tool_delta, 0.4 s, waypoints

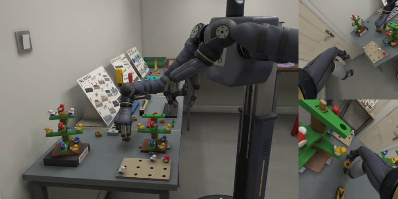R -115 524 1062, 0 100 0, -15 0 -99, 21, tips 15 30 124, 24 65 125, 5 65 125, -10 41 57, -21 40 52. L 91 242 706, 0 100 1, 98 0 -18, 28, tips 15 -25 124, 23 -68 126, 6 -69 126, -10 -40 66, -21 -39 59. Base. Camera 1374, -1 31 95, 100 3 0

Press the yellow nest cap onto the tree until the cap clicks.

R517479415500502499485t503531487i498483494m500485494r499502499l500501499 L500500500500500501500t500501500m500500500r500500500l500500500 B500500500
